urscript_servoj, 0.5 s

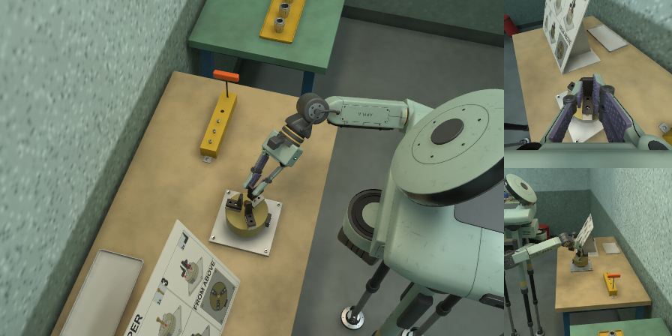R joints 117 95 -69 135 -33 60 -48, 528 -58 172, 38 73 -57, 88 -47 0, 16. Torso joints 619. Base. Camera 349 616 1351, 14 -52 -84, -96 -29 1
servoj([2.0364, 1.6524, -1.1975, 2.3646, -0.5768, 1.0461, -0.8314])
rq_move(222)
set_torso([0.619])
set_base([0.000, 0.000, 0.0000])

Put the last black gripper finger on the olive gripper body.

servoj([2.0509, 1.6273, -1.2599, 2.3891, -0.6267, 1.0301, -0.8474])
rq_move(239)
set_base([0.000, 0.000, -0.0001])
